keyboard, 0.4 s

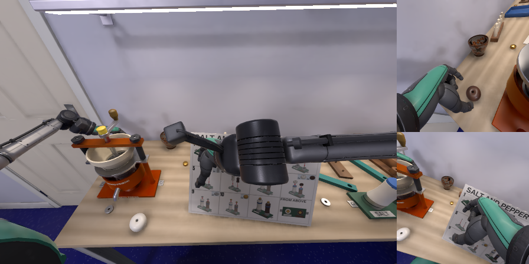R -2 294 221, -34 94 2, 7 0 100, 44, tips 15 7 124, 15 87 125, 6 44 74, -10 40 66, -21 39 59. L -374 432 460, 28 94 -20, -56 0 -83, 43, tips 15 -7 125, 16 -87 126, 6 -43 74, -10 -40 66, -22 -40 59. Base. Camera 507, -1 61 80, 100 2 0

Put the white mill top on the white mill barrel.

R> a72 f58 s19 q7 x1 L> a4 f12
